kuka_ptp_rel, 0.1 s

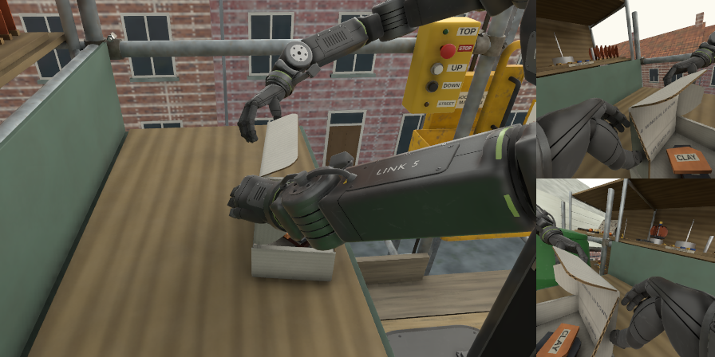R joints 44 58 -60 89 114 -29 -18, 554 -205 193, -1 59 -81, 90 36 24, 39, tips 11 13 105, 17 65 105, 3 64 105, -11 65 102, -23 67 91. L joints 89 30 -126 80 18 14 110, 574 27 193, -17 -57 -80, -83 52 -19, 38, tips 12 -14 105, 17 -64 106, 3 -65 105, -11 -65 102, -23 -67 92. Torso joints 839. Base. Camera 624 498 559, -9 -83 -56, -99 10 1

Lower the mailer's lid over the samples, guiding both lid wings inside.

R: PTP_REL {A1 1.26, A2 -0.90, A3 -0.79, A4 -0.93, A5 -0.39, A6 -1.77, A7 2.40}
R: GRIP(38.0)
L: PTP_REL {A1 0.76, A2 -1.18, A3 -1.38, A4 -0.77, A5 0.48, A6 1.10, A7 1.95}
L: GRIP(38.4)
